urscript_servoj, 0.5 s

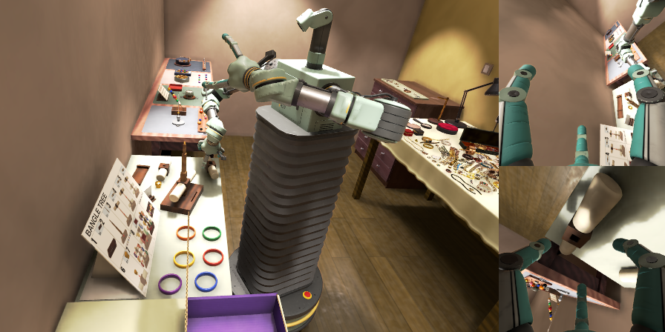R joints 48 51 -93 122 98 -139 137, 292 -357 97, -8 -54 -84, 99 -13 -1, 104, tips 0 -60 147, 52 30 147, -52 30 147. L joints 120 61 -106 106 -9 55 154, 445 120 668, 1 -100 -7, -92 2 -40, 142, tips 0 82 147, 71 -41 147, -71 -41 147. Torso joints 480. Base. Camera 852 984 890, -45 -74 -49, -88 46 11
servoj([0.8393, 0.8950, -1.6182, 2.1290, 1.7160, -2.4198, 2.3946]) # right
rq_move(69) # right
set_thumb([0.000, -0.060, 0.147]) # right
set_index([0.052, 0.030, 0.147]) # right
set_middle([-0.052, 0.030, 0.147]) # right
servoj([2.0989, 1.0707, -1.8566, 1.8487, -0.1632, 0.9551, 2.6885]) # left
rq_move(0) # left
set_thumb([0.000, 0.082, 0.147]) # left
set_index([0.071, -0.041, 0.147]) # left
set_middle([-0.071, -0.041, 0.147]) # left
set_torso([0.480])
set_base([0.000, 0.000, 0.0000])

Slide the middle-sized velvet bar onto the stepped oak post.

servoj([0.8023, 0.8899, -1.6055, 2.0937, 1.6548, -2.3870, 2.3708]) # right
rq_move(68) # right
set_index([0.052, 0.030, 0.146]) # right
set_middle([-0.052, 0.030, 0.146]) # right
set_base([0.000, 0.000, -0.0002])
